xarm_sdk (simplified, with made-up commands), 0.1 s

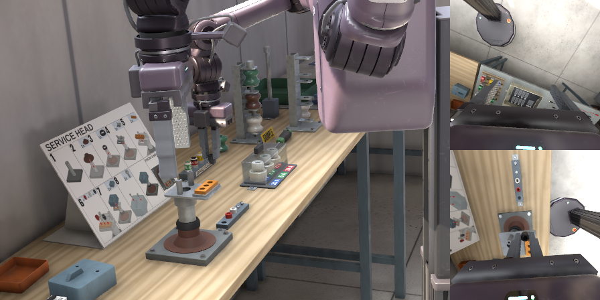R 390 -359 1049, 1 0 -100, -95 32 -1, 17. L 330 439 1307, 0 0 -100, 0 100 0, 110. Base. Camera 168 1335 1590, 10 -95 -30, -99 -8 -8
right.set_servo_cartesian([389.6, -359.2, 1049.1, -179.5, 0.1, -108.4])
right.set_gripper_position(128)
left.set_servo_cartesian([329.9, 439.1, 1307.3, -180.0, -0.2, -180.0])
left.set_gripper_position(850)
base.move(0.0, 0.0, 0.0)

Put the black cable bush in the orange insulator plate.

right.set_servo_cartesian([392.0, -323.2, 1042.6, -179.8, 0.1, -108.4])
right.set_gripper_position(1)
left.set_servo_cartesian([330.3, 439.9, 1306.9, -179.9, -0.2, -180.0])
base.move(0.0, -0.1, 0.0)
